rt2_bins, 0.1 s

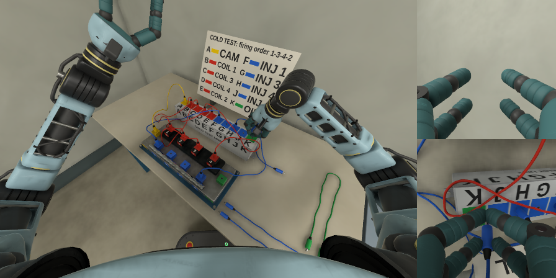R 472 -186 1003, 28 13 -95, 60 75 28, 0, tips 18 -6 130, 19 5 130, -19 13 132, -19 -11 132. L 506 103 1362, 44 -67 60, 16 -60 -78, 30, tips 19 23 131, 19 -24 131, -19 -24 131, -19 23 131. Base. Head -2 52. Camera 129 -3 1399, 61 -2 -79, -4 -100 0

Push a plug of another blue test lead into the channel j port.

0 134 131 130 116 130 136 255 128 128 128 128 128 128 128 128 128 128 128 128 128 128 128 128 128 128 185 128 128 128 128 128 128 128 128 128 128 128 128 128 128 128 128 128
